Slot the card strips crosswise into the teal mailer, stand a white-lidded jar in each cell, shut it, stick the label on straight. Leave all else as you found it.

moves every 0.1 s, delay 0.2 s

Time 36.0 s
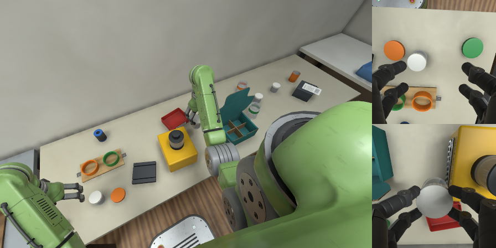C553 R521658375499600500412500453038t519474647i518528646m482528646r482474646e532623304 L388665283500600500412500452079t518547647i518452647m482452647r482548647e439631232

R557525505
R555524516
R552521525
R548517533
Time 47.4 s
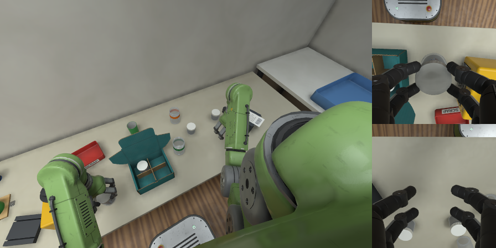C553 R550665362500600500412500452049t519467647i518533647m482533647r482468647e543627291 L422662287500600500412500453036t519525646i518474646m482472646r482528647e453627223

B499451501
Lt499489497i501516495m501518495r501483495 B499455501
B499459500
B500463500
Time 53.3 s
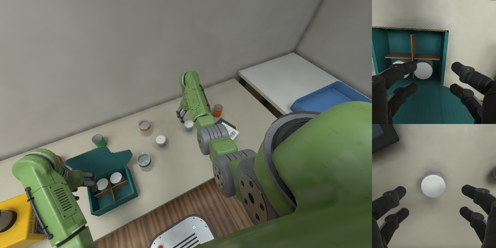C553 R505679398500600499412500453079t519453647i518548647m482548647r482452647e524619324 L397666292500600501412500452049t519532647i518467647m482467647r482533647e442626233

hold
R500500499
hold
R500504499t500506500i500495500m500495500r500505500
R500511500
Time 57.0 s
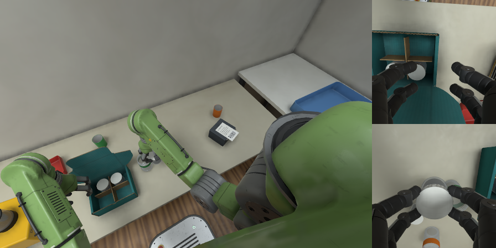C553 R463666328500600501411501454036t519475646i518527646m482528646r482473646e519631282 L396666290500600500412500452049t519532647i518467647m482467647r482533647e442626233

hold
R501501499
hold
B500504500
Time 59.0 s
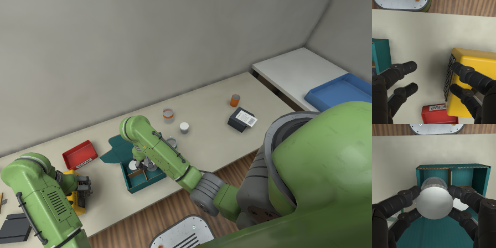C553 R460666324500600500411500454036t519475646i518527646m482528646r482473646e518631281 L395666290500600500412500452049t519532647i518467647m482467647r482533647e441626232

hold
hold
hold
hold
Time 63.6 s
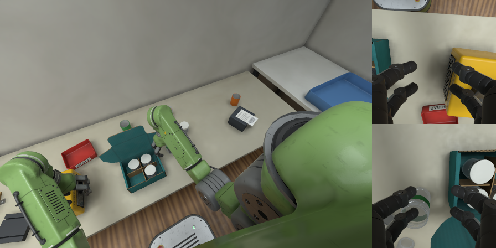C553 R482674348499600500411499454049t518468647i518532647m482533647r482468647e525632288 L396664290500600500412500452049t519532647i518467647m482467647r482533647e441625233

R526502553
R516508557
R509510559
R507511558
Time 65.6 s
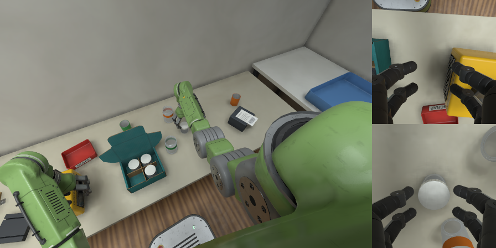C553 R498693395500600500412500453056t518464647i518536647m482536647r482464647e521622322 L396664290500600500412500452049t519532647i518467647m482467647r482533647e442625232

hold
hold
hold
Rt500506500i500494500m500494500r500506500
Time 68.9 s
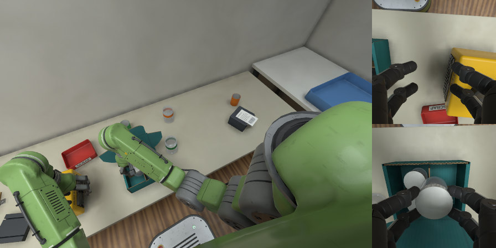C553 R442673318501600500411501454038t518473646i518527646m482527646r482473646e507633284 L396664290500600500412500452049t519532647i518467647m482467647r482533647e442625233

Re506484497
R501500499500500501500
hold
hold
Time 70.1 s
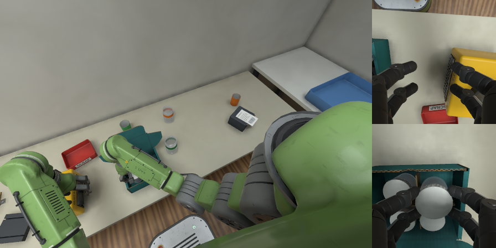C553 R440688317500600500411500454038t518473646i518527646m482527646r482473646e508637283 L396664290500600500412500452049t519532647i518467647m482467647r482533647e442625233

R502513501
R502512501
R502508500
hold
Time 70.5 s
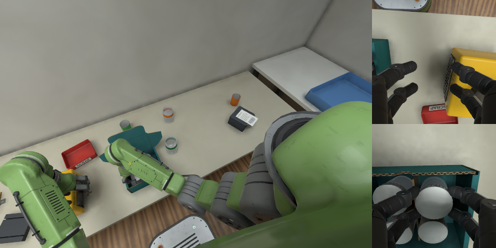C553 R441694318500600500411500454038t518473646i518527646m482527646r482472646e509638283 L396664290500600500412500452049t519532647i518467647m482467647r482533647e442625233

hold
Rt500507498i500489497m500489497r500512497 Lt500496500i500503500m500503500r500497500
Rt500503499i500496499m500496499r500504499 Lt500495500i500505500m500505500r500495500
Rt500499500i500501500m500501500r500499500 Li500505500m500505500r500495500
Rt500499500r500499500 Lt500496499i500504499m500504499r500496499
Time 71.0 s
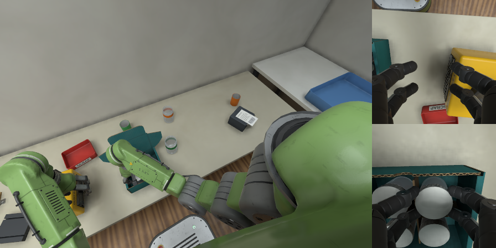C553 R441695317500600500411500454038t519472646i518527646m482527646r482472646e509638282 L396664290500600500412500452044t519529647i518469647m482469647r482531647e442625233

Rt500499500i500502500m500502500r500499500 Lt500493498i500509498m500510498r500490498
Rt500498500i500503500m500503500r500498500 Lt500500499i500501500m500501500r500499500
Rt500498500m500504500
Ri500503500r500498500 Lt500503501
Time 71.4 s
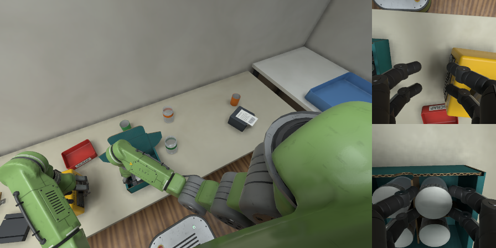C553 R441695317500600500411500454042t519470646i518529646m482529646r482470646e509638282 L396664290500600500412500452031t519524646i518476646m482477646r482524646e442625233

Rt500499500i500503500m500504500
Ri500504500m500504500
Rm500504500
R500502499m500504500
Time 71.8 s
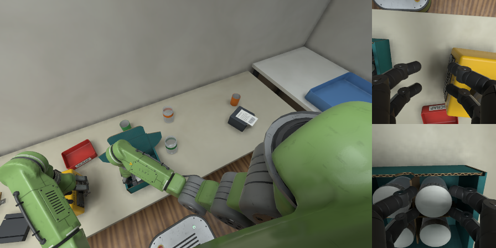C553 R441695317500600500411500454045t519469646i518530646m482530646r482469646e509638282 L396664290500600500412500452037t519527647i518474647m482474647r482527647e442625233

R500500499 L501500500500501500500
R500491499 L503499503500505500500
R501479500500499500500e499499499 L505498507500511500500e501492502
R505466503500497500500e497496502 L509495512500520500500
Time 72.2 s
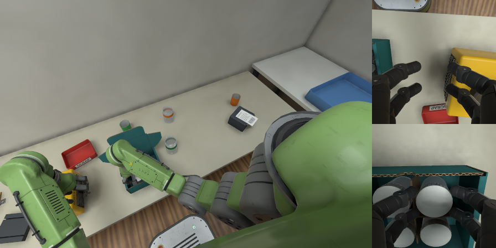C553 R441693317500600500411500454047t519469646i518532646m482532646r482468646e509638282 L396663290500600500411500455037t519527647i518474647m482474647r482527647e442624233

R510459506500493499500i500500501m500499500 L513493517500527500500
R515464509500483499500 L515491520500530500500
R519473512500473500500 L515491520500531500500
R523477515500469499500t500499501m500499501 L515491520501532500500
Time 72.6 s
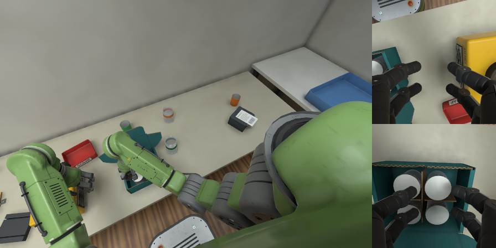C553 R444678320500600500418500443048t519469646i518533647m482533646r482468646e510637284 L401661297500600499401500489037t519527647i518474647m482474647r482527647e441620236

R525478516500468499500m500500501 L515491520501532500500
R526479516500467499500 L515491520501532500500
R525479516500467499500 L514492520500532500500
R524479516500468499500 L514492520500532500500
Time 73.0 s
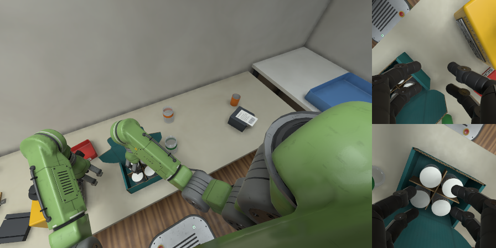C553 R454668326499600500452500412049t519468647i518533647m482533647r482468646e514633285 L407657306500600500407500536037t519527647i518474647m482474647r482527647e441616240

R523480517500468499500 L513492520500531500500
R521481519500467500500 L511493519501531500500
R519480523500467500500 L509494519501531500500
R516481526500467499500 L505496526500524500500
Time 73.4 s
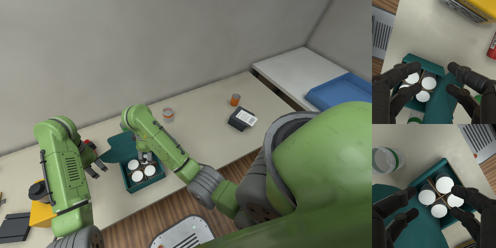C553 R464659334500600500498500400049t519468647i518533647m482533647r482468646e518624286 L412654315500600500433500574037t519527647i518474647m482474647r482527647e441611246

R510484530501469499500 L500497533500515500500
R500490536501476500500 L494500532501507499500
R491495539500485500500 L491503524
R487500533500493500500 L493503513
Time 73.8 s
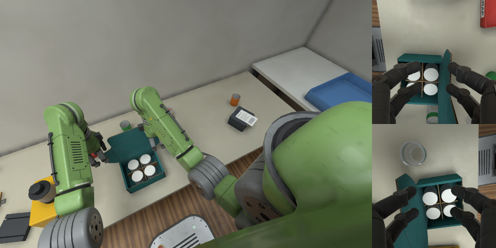C553 R468653347500600500540500408049t519468647i518533647m482533647r482468646e516616293 L412652327500600499454501589037t519527647i518473647m482474647r482527647e438607257

R487502523
R493502511
R498500502
hold
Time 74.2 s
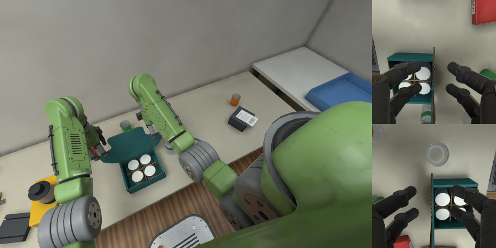C553 R463653358500600499546499411049t519468647i518533647m482533647r482468646e510613301 L411653331501600500454500589037t519527647i518473647m482474647r482527647e437607260

hold
hold
hold
R499508499500501500500t500506500i500495500m500495500r500504501 L499508500499500500500t500495500i500505500m500505500r500495500
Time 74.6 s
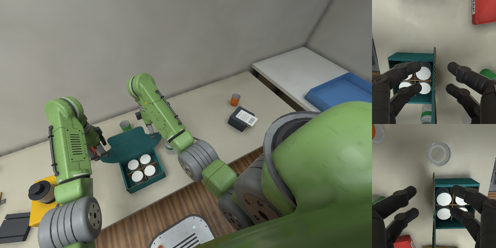C553 R463653358500600500546500411049t519468647i518533647m482533647r482468646e510613301 L410653331500600500454500589037t519527647i518473647m482474647r482527647e437607260

R499516499500502500500 L498515500
R499521499500502500500t500506500i500494500m500495500r500505500 L498520500t500495500i500505500m500505500r500495500
R500521499t500506500i500494500m500494500r500506500 L499520500t500495500i500505500m500505500r500495500
R500519499t500506500i500494500m500494500r500506500 L501520499t500495500i500505500m500505500r500495500
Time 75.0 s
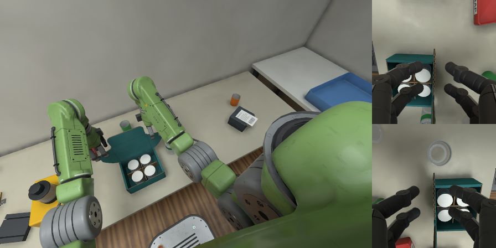C553 R463658358500600499544499410039t519473647i518528647m482528647r482471647e510617301 L410658331501600499454501589028t519522647i518478647m482478647r482523647e436609261

R501516499t500506500i500494500m500494500r500505500 L501517499t500495500i500505500m500505500r500495500
R501510499500500500500t500506500i500494500m500494500r500506500 L501510499t500495500i500505500m500505500r500495500
Rt500506500i500494500m500494500r500506500 Lt500495500i500505500m500505500r500495500
Rt500506500i500494500m500494500r500506500 L500501499t500495500i500505500m500505500r500495500
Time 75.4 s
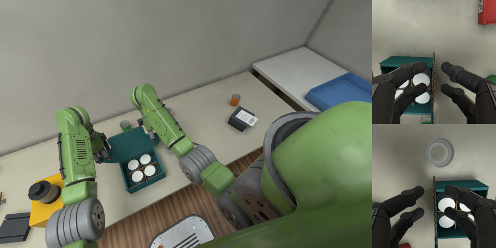C553 R463665358500600499544499410025t519480647i518522647m482522647r482478647e510620301 L410665331501600499454501589017t519516647i518483647m482483647r482517647e436612260

Rt500506500i500494500m500494500r500506500 Lt500495500i500505500m500505500r500495500
Rt500506500i500494500m500494500r500506500 Lt500495500i500505500m500505500r500495500
Rt500506500i500494500m500494500r500506500 Lt500495500i500505500m500505500r500495500
Rt500506500i500494500m500494500r500506500 Lt500495500i500505500m500505500r500495500
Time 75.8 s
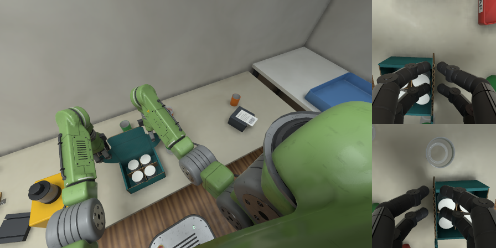C553 R463665358500600499544499410011t519488647i518515647m482515647r482485647e510620301 L410665331501600499454501589005t519510647i518489647m482489647r482512647e436613260

Rt500506500i500494500m500494500r500506500 Lt500496500i500505500m500503500r500495500
Ri500494500m500494500r500506500 Lt500499499i500502499m500503499r500498499
Rt500501499i500498499m500494499r500506499 Lt500493496i500511494m500512494r500491495
Rt500506497i500493497m500493497r500506497 Lt500486492i500520489m500521489r500482490
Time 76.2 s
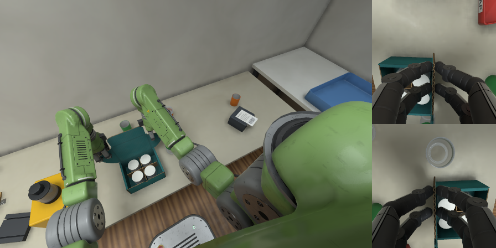C553 R463665358500600499544499410000t519493648i518510648m482510647r482491647e510620301 L410665331500600499454501589000t519507647i518491648m482491648r482507647e436613260

R500501499500501500500t500512494i500484492m500485492r500514493 Lt500482490i500524486m500525486r500477487
R501501498500504500500t500518491i500476487m500477487r500521488 L501499499500497500500t500483491i500523487m500523487r500478488
R501500497500508500500t500518490i500475486m500476486r500522487 L502499497500492500500
R502500495500514500500m500477487 L503499495500486500500
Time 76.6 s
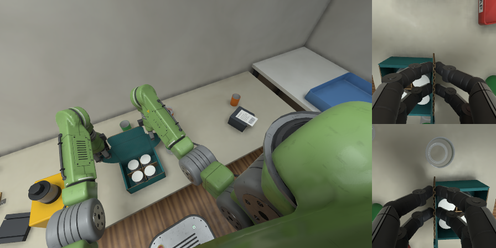C553 R463665357501600499542499409000t519494647i518508647m482507647r482494646e511620300 L410665331501600499453501588000t519506646i518493646m482493646r482506646e437613260

R502500494500518500500r500521488 L504500494500482500500
R502500493500519500500t500517491 L505500494500481501500
R501500493501519500500i500476487 L505500495500480500500
R501500493501520500500 L506500495500480500500
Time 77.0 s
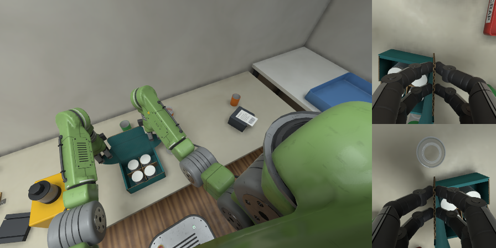C553 R463665355501600499519499402000t519495646i518508646m482507646r482494646e511622299 L411665329500600499433501575000t519506646i518493646m482493646r482506646e437614258

R500500493500520500500 L506500495500480500500
R500500493500520500500 L506500496500480500500
R499500493500520500500 L506500497500480500500
R499500493500520500500 L507500497500480500500
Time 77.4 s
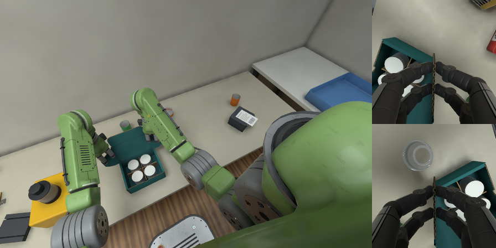C553 R464665353501600499490499400000t519495646i518508646m482507646r482494646e512624298 L413665327500600499414501552000t519506646i518493646m482493646r482506646e439617256

R498500492500520501500 L507500497500480500500
R498500492500519501500 L507500497500480500500
R498500493500519500500e501501497 L507500497500481500500
R498501492501519501500e502501494 L508500497502481501500
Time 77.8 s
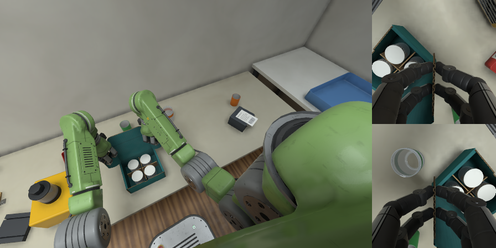C553 R463665350500600499462500407000t519495646i518508646m482507646r482494646e512625296 L416665326500600499403501525000t519506646i518493646m482493646r482506646e440619255

R498501491503519502500 L508501497503481501500
R498501490503520502500 L509501496504480501500
R498502490503519503500 L509501496504481501500
R498502491503519503500 L509501496504481501500
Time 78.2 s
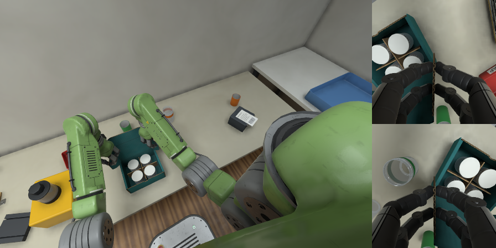C553 R462665347499600502437501422000t519495646i518508646m482507646r482494646e513627293 L419665325499600502400499496000t519506646i518493646m482493646r482506646e442622252

R498502491504519503500 L509501497504481501500
R497502491504519504500 L509502497505481500500
R498503491503518504500 L509502497505481500500
R499503490505516505500 L509503495506483501500
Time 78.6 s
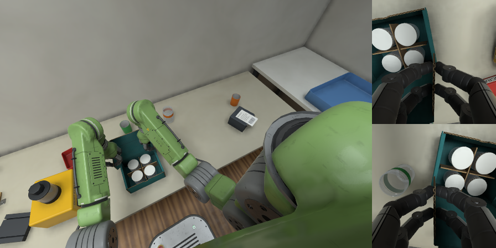C553 R461666344496600508418501443000t519495646i518508646m482507646r482494646e515631289 L422666324496600508405499468000t519506646i518493646m482493646r482506646e444626248

R501505488508513506500 L508504493509487502500
R504509485512507508500 L509508488513492505500
R507512483515502509500r500520489 L509511484516497508500
R509514483518500509500 L509513483518500509500
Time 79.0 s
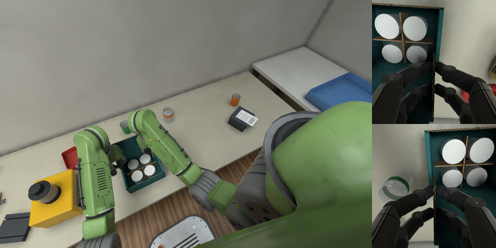C553 R461668340490598520409499459000t519495646i518508646m482507646r482494646e521637282 L425668322490598519413501450000t519506646i518493646m482493646r482506646e447632238

R508515484518500509500 L508514484518500509500
R507516485518500509500 L508515485518500509500
R507518487518500509500 L507516487518500509500
R507519488519499510500 L507518488518500509500
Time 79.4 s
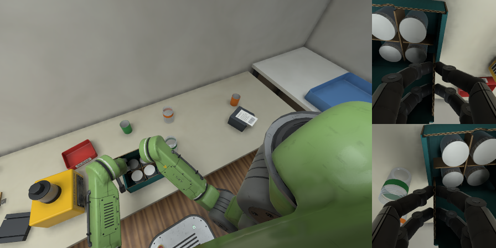C553 R464673334479588543409498459000t519495646i518508646m482507646r482494646e538643268 L428673316477587543413502450000t519506646i518493646m482493646r482506646e452639216

R506520488519499510500 L506519488518500509500
R506521490518500509500 L505520490518500509500
R505520491517500509500 L505519492518501509500
R503517493515499508500 L504516494515501508500i500522488m500523487r500480489
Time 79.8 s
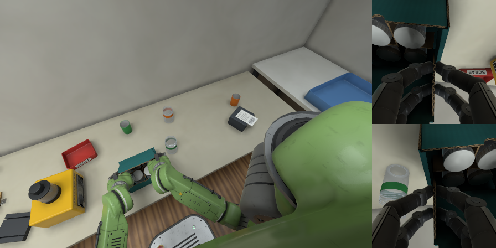C553 R466680330468570564409497459000t519495646i518508646m482507646r482494646e556643260 L430680312467570563413504451000t519506646i518493646m482493646r482506646e452639195

R502514495511499505500 L503513495510501506500
R501508497506499503500 L502507498506500503500
R500504499
R500502500
